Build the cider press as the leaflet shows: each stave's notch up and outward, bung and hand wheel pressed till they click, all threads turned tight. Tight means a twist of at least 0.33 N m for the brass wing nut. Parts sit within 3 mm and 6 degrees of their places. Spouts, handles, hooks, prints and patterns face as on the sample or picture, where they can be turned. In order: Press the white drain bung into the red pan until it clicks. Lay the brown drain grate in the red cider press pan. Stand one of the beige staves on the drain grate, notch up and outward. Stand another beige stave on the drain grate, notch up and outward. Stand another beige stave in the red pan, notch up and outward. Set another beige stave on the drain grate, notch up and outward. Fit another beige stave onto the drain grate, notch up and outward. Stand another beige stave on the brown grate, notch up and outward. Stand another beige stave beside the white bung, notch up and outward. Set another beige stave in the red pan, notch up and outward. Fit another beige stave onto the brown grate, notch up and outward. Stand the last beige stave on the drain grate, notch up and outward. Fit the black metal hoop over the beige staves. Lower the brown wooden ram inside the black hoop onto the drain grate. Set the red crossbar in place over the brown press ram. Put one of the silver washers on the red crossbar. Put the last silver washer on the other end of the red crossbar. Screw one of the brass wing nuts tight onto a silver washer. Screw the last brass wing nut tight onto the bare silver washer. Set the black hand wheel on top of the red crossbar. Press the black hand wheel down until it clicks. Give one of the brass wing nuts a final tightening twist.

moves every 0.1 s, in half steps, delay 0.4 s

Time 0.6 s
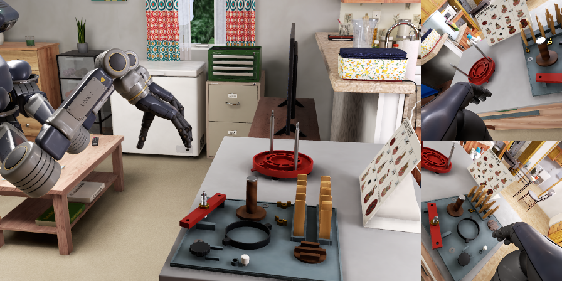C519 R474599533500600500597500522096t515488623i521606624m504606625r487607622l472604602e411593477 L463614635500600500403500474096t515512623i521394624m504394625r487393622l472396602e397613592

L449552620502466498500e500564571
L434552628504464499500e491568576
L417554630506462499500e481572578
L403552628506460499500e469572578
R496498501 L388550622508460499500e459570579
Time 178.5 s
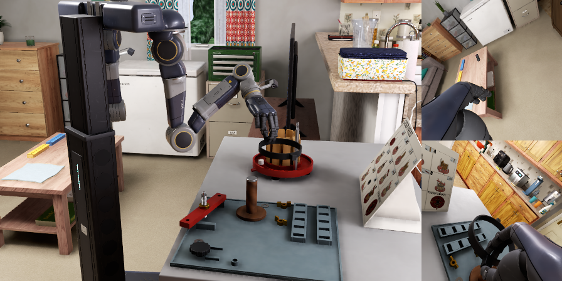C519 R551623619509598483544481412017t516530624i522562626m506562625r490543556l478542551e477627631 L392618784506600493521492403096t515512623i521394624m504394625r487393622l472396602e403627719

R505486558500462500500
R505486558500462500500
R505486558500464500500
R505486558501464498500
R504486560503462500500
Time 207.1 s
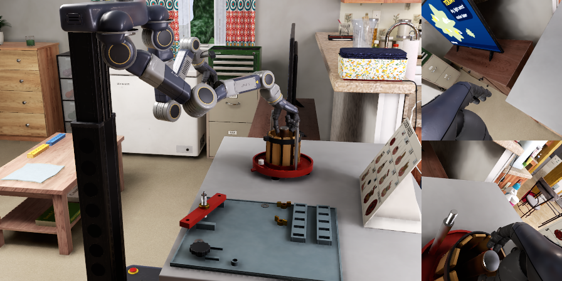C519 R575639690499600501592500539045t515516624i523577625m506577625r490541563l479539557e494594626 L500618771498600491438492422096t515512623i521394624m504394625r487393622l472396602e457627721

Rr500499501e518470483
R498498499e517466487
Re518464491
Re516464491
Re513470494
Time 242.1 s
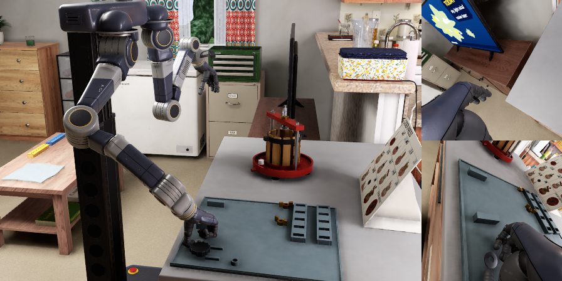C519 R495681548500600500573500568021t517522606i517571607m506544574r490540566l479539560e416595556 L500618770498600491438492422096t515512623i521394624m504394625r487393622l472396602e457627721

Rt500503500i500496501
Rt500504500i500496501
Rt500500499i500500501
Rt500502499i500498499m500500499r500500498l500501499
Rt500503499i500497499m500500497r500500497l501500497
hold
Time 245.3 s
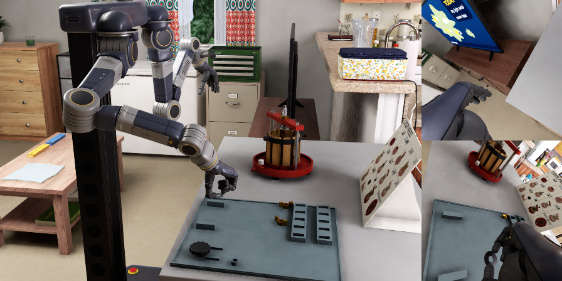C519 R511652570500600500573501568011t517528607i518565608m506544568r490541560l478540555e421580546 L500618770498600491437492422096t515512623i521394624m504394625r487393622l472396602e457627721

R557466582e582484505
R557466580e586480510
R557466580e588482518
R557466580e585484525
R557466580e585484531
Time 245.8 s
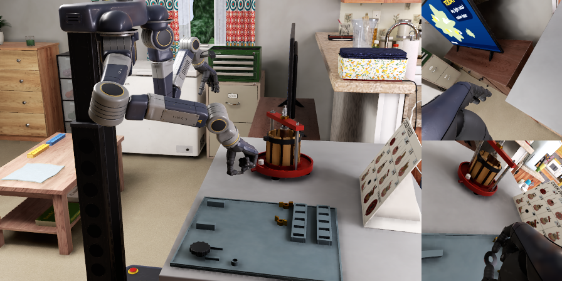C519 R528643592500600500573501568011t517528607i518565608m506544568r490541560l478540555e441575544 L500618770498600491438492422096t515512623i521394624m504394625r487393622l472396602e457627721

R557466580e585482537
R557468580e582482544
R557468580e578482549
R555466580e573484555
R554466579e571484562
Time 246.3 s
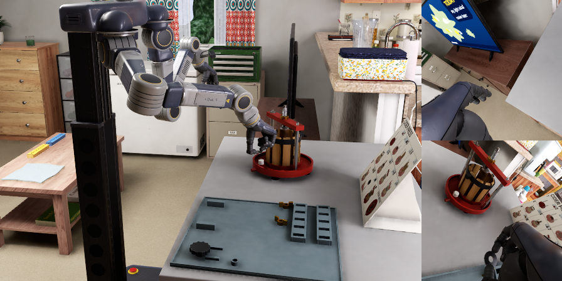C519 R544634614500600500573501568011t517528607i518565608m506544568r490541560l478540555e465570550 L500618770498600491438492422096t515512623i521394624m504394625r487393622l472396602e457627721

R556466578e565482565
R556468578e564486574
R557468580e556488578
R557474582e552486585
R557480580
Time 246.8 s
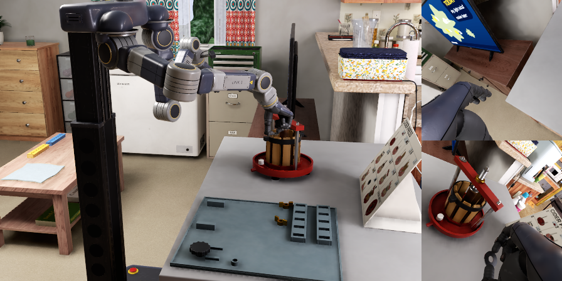C519 R560626636500600500573501568011t517528607i518565608m506544568r490541560l478540555e486565564 L500618771498600491438492422096t515512623i521394624m504394625r487393622l472396602e457627721

R554494577t499501499i501496498l501500500
R547512566r500500499
R529526540t499502499m500500499l501501499
R512530515i501495498m500500498r500501498
R502520501t500502499i500496499l500501499
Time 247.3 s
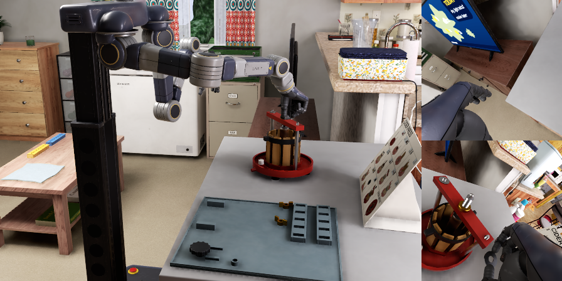C519 R575619656499600500573501568011t517528607i518565608m506544568r490541560l478540555e501561587 L500618771498600491438492422096t515512623i521394624m504394625r487393622l472396602e457627721

Rt500501499i500497499
Rm500500501r500500501l500499501
Rt501501499
hold
hold
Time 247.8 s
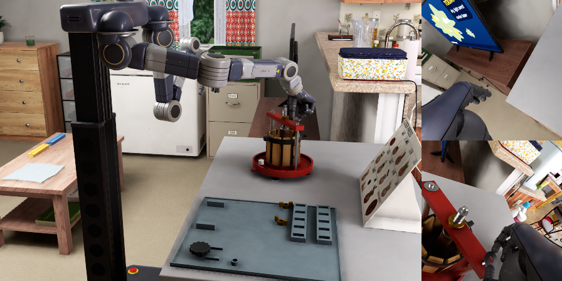C519 R584624668499600499573501568011t516528607i518564607m506544566r490542559l479541554e505565602 L501618771498600491438492422096t515512623i521394624m504394625r487393622l472396602e457627721

R495498497
R495498495
hold
hold
hold
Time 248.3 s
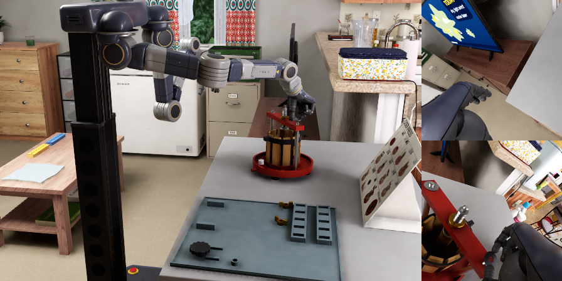C519 R584624668500600500573500568012t517528607i518564608m506544567r490542560l479540554e505565601 L500618771498600491438492422096t515512623i521394624m504394625r487393622l472396602e457627721

R497500497
R497504497
R497508497
R498510499
R498510499
R496510499
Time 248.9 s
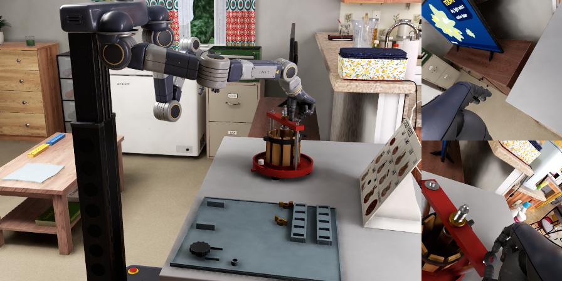C519 R584624667500600500573500568012t517528607i518564608m506544567r490542560l479540554e505565601 L500618771498600491438492422096t515512623i521394624m504394625r487393622l472396602e457627721

R496506499
Re501496502
hold
hold
R498502499
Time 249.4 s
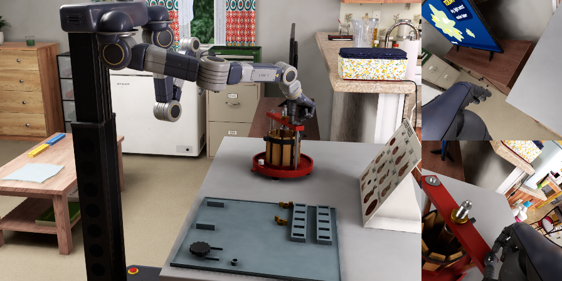C519 R584627667500600500573500568012t517528607i518564608m506544567r490542560l479540554e505567601 L500618771498600491438492422096t515512623i521394624m504394625r487393622l472396602e457627721

R498504499i501498499m500500501
Rt500500499i500499500
R498502499t500499500i500501500m500500499
Rt500497500i500502500m500500499
Rt499495501i499506500m500500501r500500501l500500501
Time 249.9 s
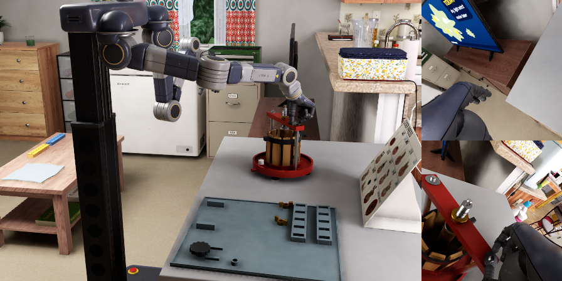C519 R584628667500600500573500568012t517528607i518564608m506544567r490542560l479540554e505566601 L500618771498600491438492422096t515512623i521394624m504394625r487393622l472396602e457627721

Rt499494500i499508500m500500504r500499503l500500502
Ri499506500m500500505r500498503
Rt500498499i499504500m500500505r500498503l500500502
Rr500499503l500500502
Rm500500502
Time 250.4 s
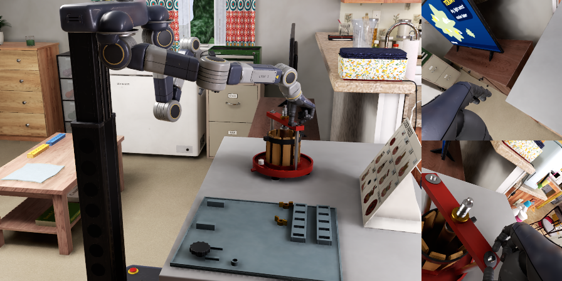C519 R584629667500600500573500568017t517524607i517568608m506544568r490542560l478540555e505567601 L500618771498600491438492422096t515512623i521394624m504394625r487393622l472396602e457627721

Ri500499500l500500502
R496494499i500499500r500500501l501499502
R496480499
R497466497
R497462497
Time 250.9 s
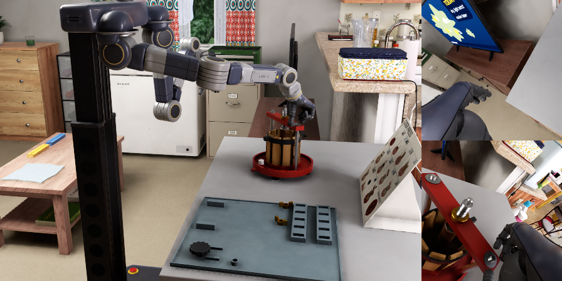C519 R584629667500600500573500568023t516521606i516573608m506544573r490540565l478540558e505567601 L500618771498600491438492422096t515512623i521394624m504394625r487393622l472396602e457627721

R498466499
R498480499
R498492499
hold
hold
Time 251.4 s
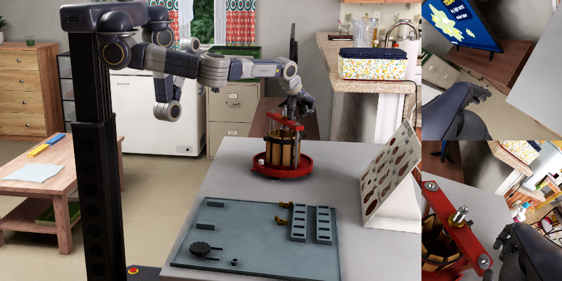C519 R584622667500600500573500568022t516521606i517572608m506544574r490540566l479539560e505564600 L500618771498600491438492422096t515512623i521394624m504394625r487393622l472396602e457627721

Rt500500501i499501502
Rt501495509i499508511
Rt503484516i498520516
Rt501473516i499526513
Rt497473508i500520506
Rt498484501
Rt498492498i501506499
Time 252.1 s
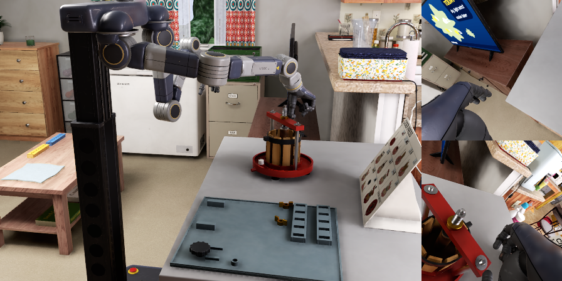C519 R584621667500600500573500568028t517518612i515578615m506544574r490540566l479539560e505563600 L500618771498600491438492422096t515512623i521394624m504394625r487393622l472396602e457627721

Rt499497499
hold
hold
hold
R496480493t500514502i500492502
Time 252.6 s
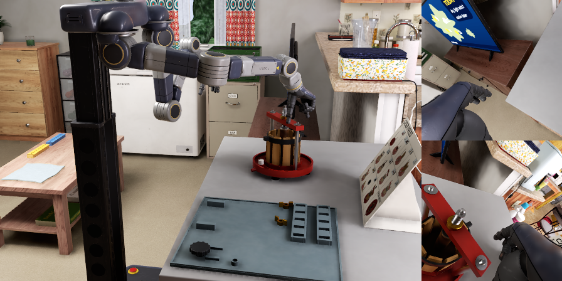C519 R584621667500600500573500568070t516489623i515604624m506544574r490540566l479539560e505563600 L500618771498600491438492422096t515512623i521394624m504394625r487393622l472396602e457627721

R491466484t500517502i499488502e497480480
R484470455501504498500t500515501i500488501e491480451
R476490426502508499500t500510500i500488500e478494427
R473510408500508500500t500510500i500490500e468506420
R471528406500508500500t500513500i500489500e466518426
R471538408501508502500t500511500i500489500e461522432
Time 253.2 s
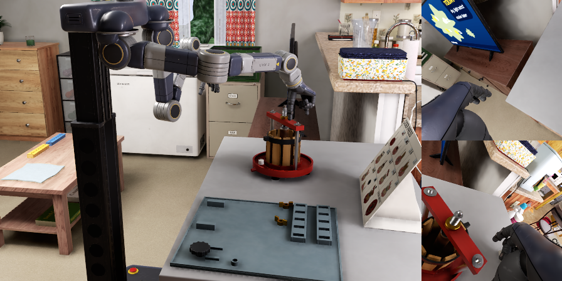C519 R583617666500600500573500568058t515498625i515598626m506544574r490540566l479539560e505561598 L501618771498600491438492422096t515512623i521394624m504394625r487393622l472396602e457627721

R472542412501508502500t500509500i500489500e461522440
R472544412500508500500t500504500i500492500e458524443
R472546412500508500500t500502499i500496499m500500499r500501499l500500499
R472544412500510500500i500496500m500500501r500501500l499500500
R472546412498510501500i500499500m500500501l500500501
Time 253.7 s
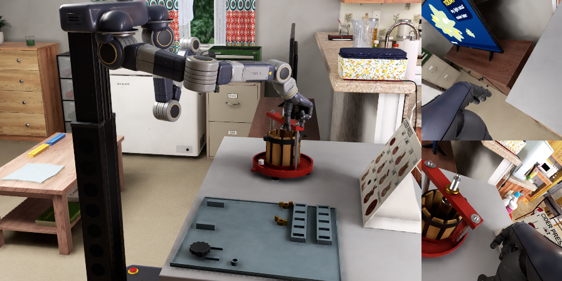C519 R577621643500600500578499562031t515516625i515581626m506544574r490540566l479539560e496563577 L500618771498600491437492422096t515512623i521394624m504394625r487393622l472396602e457627721

R472546412498508501500t500504500i500495500m500500499r499500500l500500499e455524464
R473544414500508500500t500502501i500497500m499500500r500500501l501500500e456522468
R473544414500508500500t500502500m499500500r500499500e453526471
R475546414500508500500t500506499i500493499m500500498r500500498l500500498e454530477
R475548414500508500500t500501500i499500500m500500501r499500500l500500501e456530483
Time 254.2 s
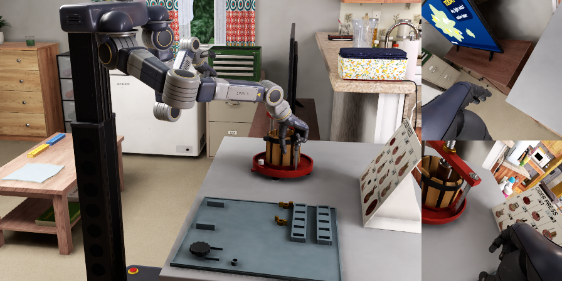C519 R569635617501600500584500555022t515521624i515572625m506544574r490541566l478539560e483570563 L500618771498600491438492422096t515512623i521394624m504394625r487393622l472396602e457627721

R473550416500508500500r500500501l500500501e461530488
R474554420500508500500i500503500m500500502l500500501
R477558423500508500500i500501500
R480562435500506500500
R484564448498506501500
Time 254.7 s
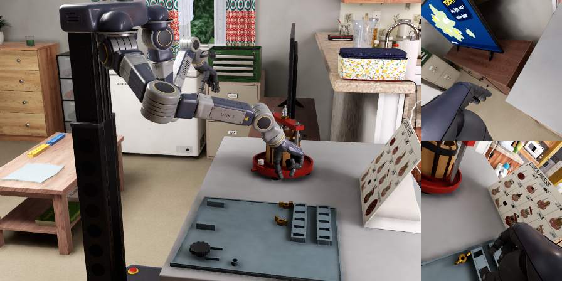C519 R562648593500600500588500548015t515525624i515567625m506543573r490540565l479539559e470577555 L500618771498600491438492422096t515512623i521394624m504394625r487393622l472396602e457627721

R490554470
R494538487
R497518497
R498504501
hold
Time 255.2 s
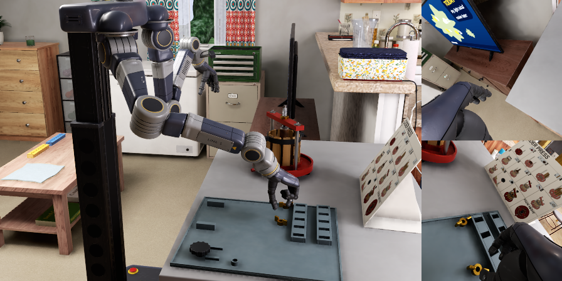C519 R557665575500600500591500542017t515524624i515569625m506543574r490540566l478539560e462588556 L500618770498600491438492422096t515512623i521394624m504394625r487393622l472396602e457627721

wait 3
R499496502
hold
R499498502
Re506494498
hold
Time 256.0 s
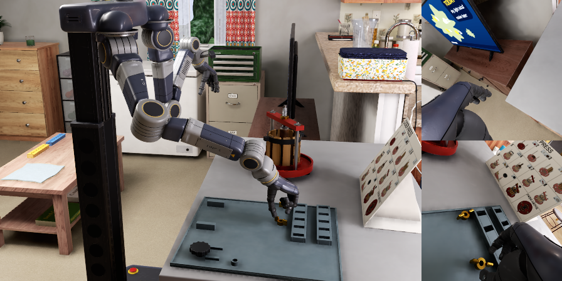C519 R557669574500600500591500542017t515524624i515569625m506543574r490540566l478539560e462591558 L500618770498600491438492422096t515512623i521394624m504394625r487393622l472396602e457627721

R498500501
R498514501
R498524501
R498528501
R498524501t500505500i500496500
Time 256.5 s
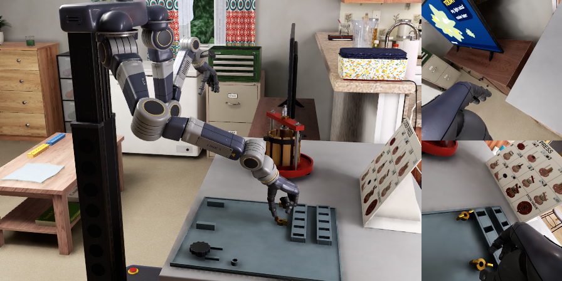C519 R557668574500600500591500542017t515524624i515569625m506543574r490540566l478539560e462590558 L500618770498600491438492422096t515512623i521394624m504394625r487393622l472396602e457627721

R498518501t500506500i500495500
R498510501i500495500
Rt500505500i500495500
Rt500504500i500495500
R498500501t500505500i500494500
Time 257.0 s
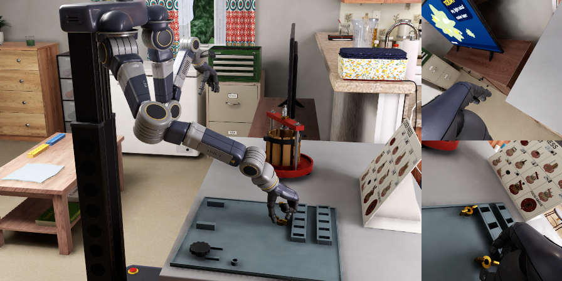C519 R557674574500600500591500542016t515525624i515569625m506543574r490540566l478539560e463593561 L500618770498600491438492422096t515512623i521394624m504394625r487393622l472396602e457627721

Rt500503499i500496499
Rt500507497i501492497m500500498r500500498l500500499
Rt501512496i502488496m500500497r500500497l501500497
R498496501t501513496i502488496
R498482501t502513496i502488496m500500497r500500497l501501497
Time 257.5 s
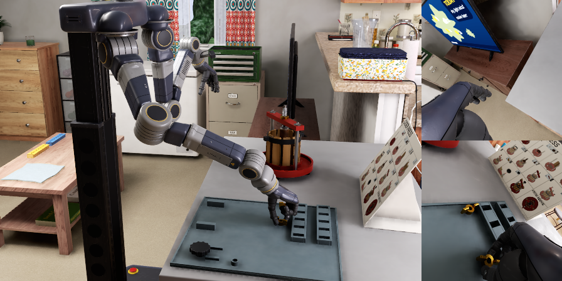C519 R557676574500600500591500542007t515531625i515563626m506543574r490540566l478539560e463594561 L500618771498600491438492422096t515512623i521394624m504394625r487393622l472396602e457627721

R498466501m500500497r500500497l501501497
R498462501m500500497r500500497
R498464501m500500497r500500497l500500498e500478484
R497478503
Rm500500497r500501497l500500498
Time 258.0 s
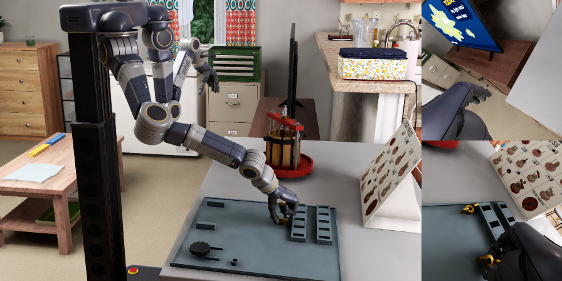C519 R557675574500600500590500543006t515532624i515561625m506544571r490540563l479539557e463594561 L500618770498600491438492422096t515512623i521394624m504394625r487393622l472396602e457627721

hold
Rm500500497l500501498
R498498501m500500497r499501499
hold
R499488502500496500500
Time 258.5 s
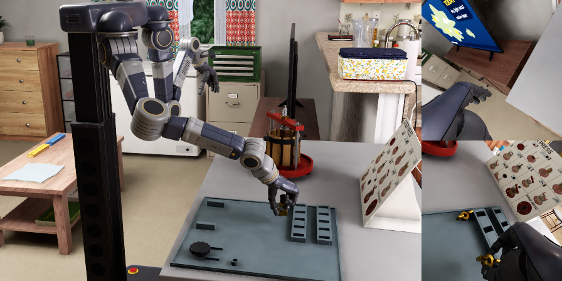C519 R557668574500600500591500542006t515532624i516562625m506544567r491540558l479540553e462590557 L500618770498600491438492422096t515512623i521394624m504394625r487393622l472396602e457627721

R499470502500490500500m500501499r500501499l500501499
R496448509500482500500
R493432519500474500500
R491426527500468500500e507466486
R490426534500464500500e511466489
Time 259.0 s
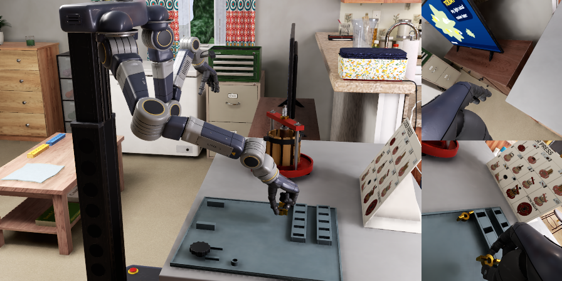C519 R557666575500600500590500545006t515532624i515562625m506544563r490541557l478541551e462590557 L500618770498600491438492422096t515512623i521394624m504394625r487393622l472396602e457627721

R490430538500464500500e514470492
R488436540502464499500e517474495
R489440542502464499500
R487442545500464500500
R487442545500464500500
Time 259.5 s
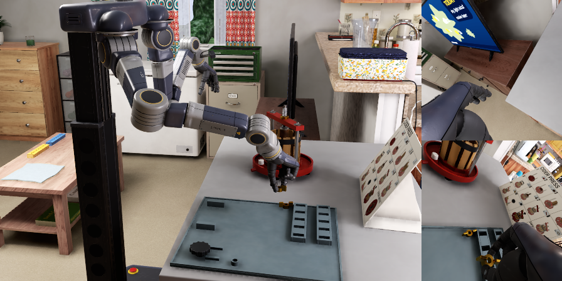C519 R555648581500600500574500567006t515532624i515562625m506545563r490542556l478542551e463582554 L500618770498600491438492422096t515512623i521394624m504394625r487393622l472396602e457627721

R487442545501464502500
R487442545501466502500
R487444545500466500500e531468508
R487444545500464500500
R487442545500464500500
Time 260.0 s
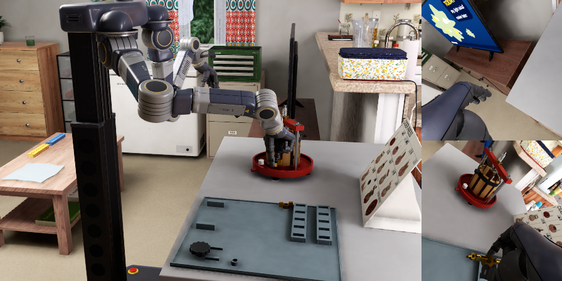C519 R553632592501600500547499588006t515532624i515562625m506545563r490542556l478542551e467576553 L500618770498600491438492422096t515512623i521394624m504394625r487393622l472396602e457627721

R487442545500464500500
R487444545500464500500
R487446545502466501500e535468522
R486448541501468502500
R489456534500472500500
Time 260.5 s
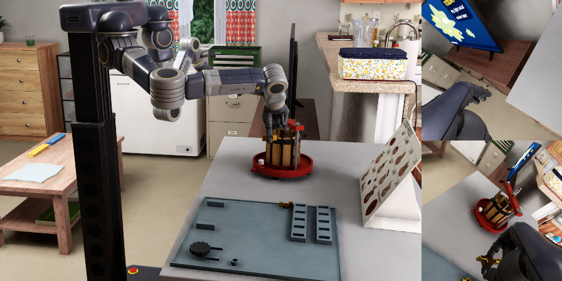C519 R550617605501600500515500599006t515532624i515562625m506545563r490542556l478542551e475568555 L500618771498600491438492422096t515512623i521394624m504394625r487393622l472396602e457627721

R492468525500480500500
R495482514500490500500
R495492505500496500500
hold
hold
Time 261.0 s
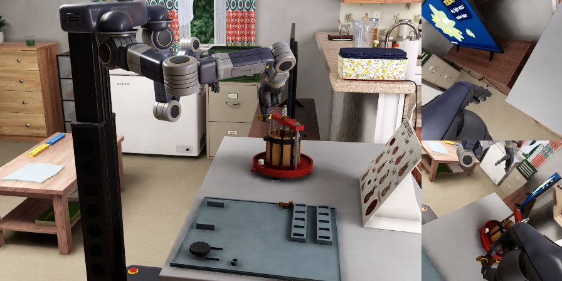C519 R547604615501600501485499599006t515532624i515562625m506545563r490542556l478542551e483561561 L500618771498600491438492422096t515512623i521394624m504394625r487393622l472396602e457627721

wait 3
R498500501
hold
R496500499
R496500499
hold
B500501501
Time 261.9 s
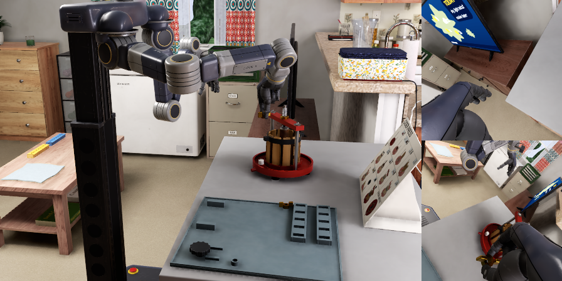C519 R547602616500600501482500598006t515532624i515562625m506545563r490542556l478542551e485560562 L500618771498600491438492422096t515512623i521394624m504394625r487393622l472396602e457627721

B501509509
B501524524
B501538539
B501546547
B501546547
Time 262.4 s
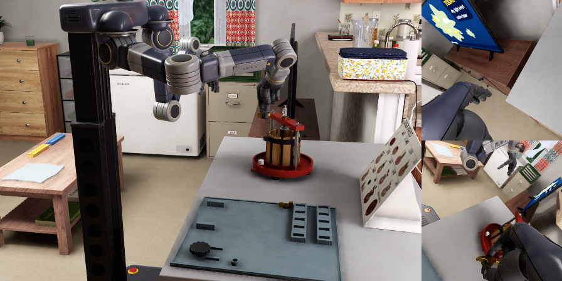C519 R547603617500600501482499598006t515532624i515562625m506545563r490542556l478542551e485560562 L500618771498600491438492422096t515512623i521394624m504394625r487393622l472396602e457627721

B501538539
B501524525
B501510512
B503512513
B506525527
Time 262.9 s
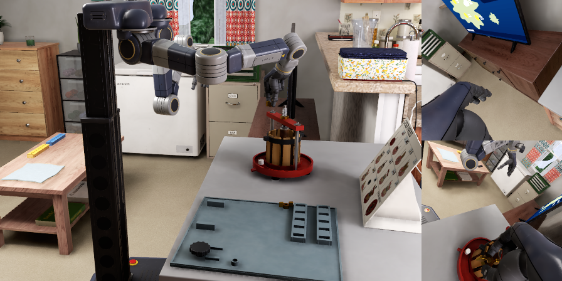C519 R558603660500600500467500594006t515532624i515562625m506545563r490542556l478542551e503560591 L488619805499599490450491414096t515512623i521394624m504394625r487393622l472396602e453627745

B509540542
B510546548
B510544544
B508533533
B503516516
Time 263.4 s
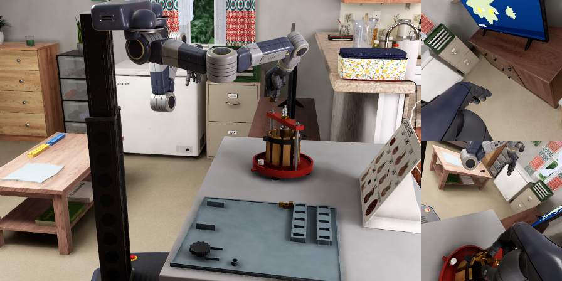C519 R561603676500600502460498592006t515532624i515562625m506545563r490542556l478542551e512560609 L480616815500600492458493410096t515512623i521394624m504394625r487393622l472396602e450627758

hold
hold
hold
hold
hold
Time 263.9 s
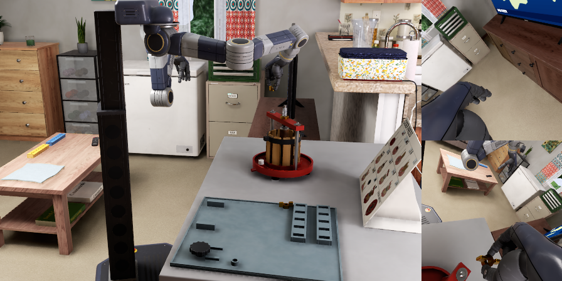C519 R566602718500600499448501586006t515532624i515562625m506545563r490542556l478542551e527560641 L468619845501599489469490405096t515512623i521394624m504394625r487393622l472396602e445627780

hold
hold
hold
hold
R500516496
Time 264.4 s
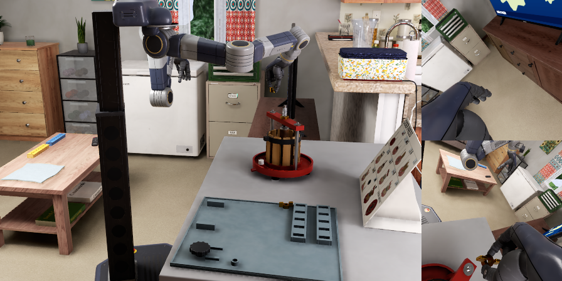C519 R566603714500600500449500586006t515532624i515562625m506545563r490542556l478542551e527560640 L468618842501600490469491405096t515512623i521394624m504394625r487393622l472396602e445627780

R500536500
R500556500
R500564498
R500556496e497526506
R500538496e500512504
